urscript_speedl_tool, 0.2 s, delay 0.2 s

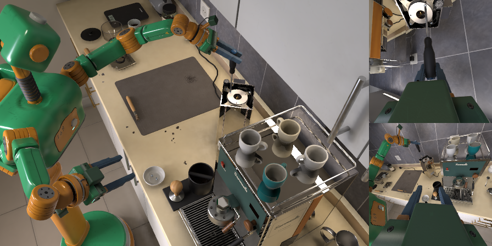R -149 777 482, 55 51 66, 60 30 -74, 44. L 184 842 966, 86 49 -12, 13 1 99, 24. Camera 1262, 0 78 63, 100 0 0

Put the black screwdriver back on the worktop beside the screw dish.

speedl(in_tool([0.001, 0.001, 0.002, 0.00, 0.00, 0.00]), a=5) # right
rq_move(114) # right
speedl(in_tool([0.001, 0.003, 0.004, 0.00, 0.00, 0.00]), a=5) # left
rq_move(254) # left
